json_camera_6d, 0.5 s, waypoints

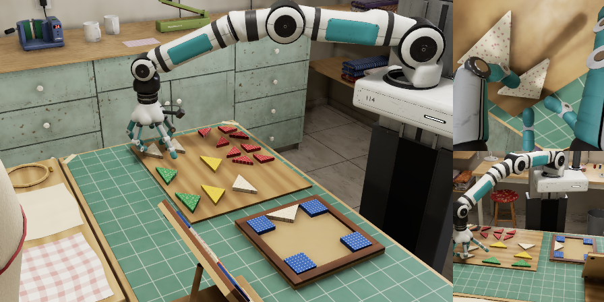R -230 -15 1507, -1 89 46, -91 19 -37, 47, tips 0 -31 132, 113 -36 129, 18 25 133, -18 25 133, -112 -36 129. Base. Camera 727, 1 -88 -47
{"arm": {"position": [-0.230, -0.015, 1.507], "rotation": [0.410, 0.426, -0.807, -0.912, 0.186, -0.365], "gripper": 0.047, "thumb": [0.000, -0.031, 0.132], "index": [0.113, -0.036, 0.129], "middle": [0.018, 0.025, 0.133], "ring": [-0.018, 0.025, 0.133], "little": [-0.112, -0.036, 0.129]}, "base": [0.000, 0.000, 0.000]}

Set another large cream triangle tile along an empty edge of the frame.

{"arm": {"position": [-0.231, 0.001, 1.516], "rotation": [0.410, 0.427, -0.806, -0.912, 0.184, -0.367], "gripper": 0.047, "thumb": [0.000, -0.032, 0.132], "index": [0.113, -0.037, 0.130], "middle": [0.019, 0.025, 0.133], "ring": [-0.019, 0.025, 0.133], "little": [-0.113, -0.036, 0.130]}, "base": [0.000, 0.000, 0.000]}
